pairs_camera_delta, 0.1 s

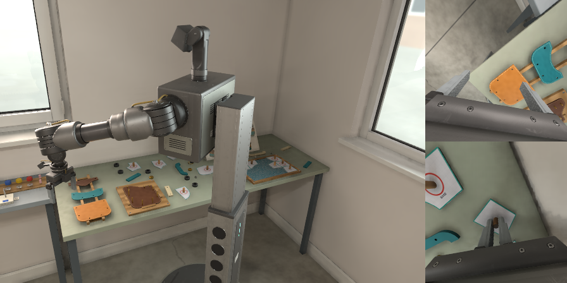R -252 80 2117, -5 91 41, -17 -41 90, 12. L -667 234 1451, -5 91 41, 39 -36 85, 110. Base. Camera 970, 5 -91 -41

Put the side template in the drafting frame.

R: position x=+0 y=-4 z=-1 rotation rx=+0.1 ry=+0.0 rz=+0.0 grip=-12 | L: position x=+0 y=+0 z=+0 | base forward=+0 left=+0 turn_left=+0.0
